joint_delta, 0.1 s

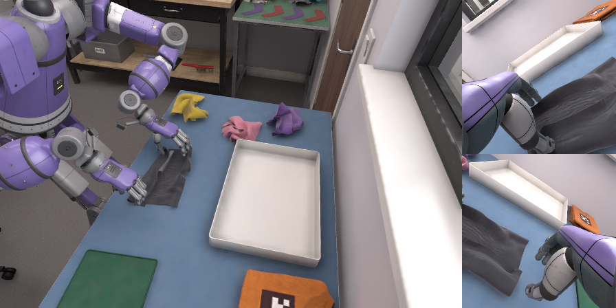R joints 15 52 -5 135 31 -73 40, 400 -253 77, 0 7 -100, 100 -1 0, 45, tips 15 17 124, 21 77 125, 4 77 125, -12 78 122. L joints 100 17 -117 118 12 -90 120, 434 -22 40, 22 -5 -97, -97 -2 -22, 70, tips 15 -4 124, 21 -89 125, 4 -89 126, -13 -90 121. Torso joints 431. Base. Camera 790 -712 762, -15 71 -69, 97 24 3

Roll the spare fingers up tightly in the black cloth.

R500500500500500500500501t500500500i500500500m500500500r500499500 L500502499498498503500500t500500501i500500500m500500500r500500500 B500500500
